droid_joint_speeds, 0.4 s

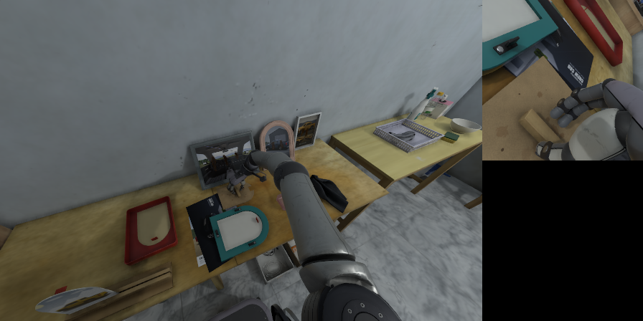R joints 90 23 25 40 11 -64 -116, 572 -188 27, 0 0 -100, 0 100 0, 26, tips 12 20 105, 20 59 105, 6 59 105, -8 34 56. Torso joints 745. Base. Head -22 44. Camera 128 -32 682, 67 -27 -69, -37 -93 0

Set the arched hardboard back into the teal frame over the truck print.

[-0.05, -0.01, 0.01, -0.06, 0.01, -0.01, -0.01, 0.67, 0.000, 0.000, 0.000, 0.000, 0.000, 0.000, 0.000, 0.000, 0.000, 0.000, 0.000, 0.000, 0.000, 0.000, 0.000, 0.000, 0.00, 0.00]
